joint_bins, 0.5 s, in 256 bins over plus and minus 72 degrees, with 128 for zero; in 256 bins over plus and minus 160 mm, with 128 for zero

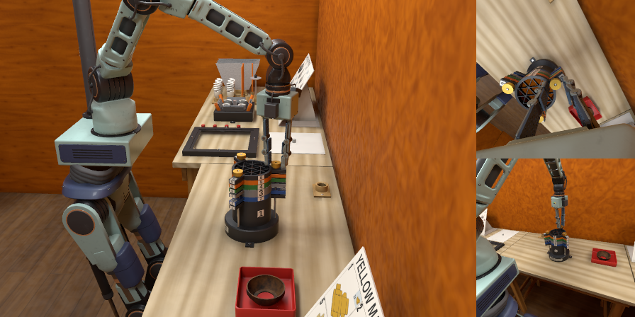R joints 51 39 48 97 -33 59 -61, 518 -149 225, 0 0 -100, 93 -37 0, 34. Torso joints 417. Base. Camera 505 -1315 718, -7 92 -39, 100 7 -1

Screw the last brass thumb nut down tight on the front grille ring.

139 139 148 128 111 136 44 26 129 128 128 128
